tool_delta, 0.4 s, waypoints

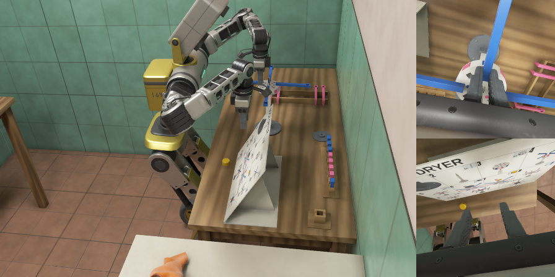R 65 848 1294, 0 100 0, -18 0 -98, 46. L 162 912 1711, 0 100 0, 19 0 98, 11. Base. Camera 1165, -5 58 82, 100 8 0

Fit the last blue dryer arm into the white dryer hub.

R500500500 L500500505500500500489 B500500500
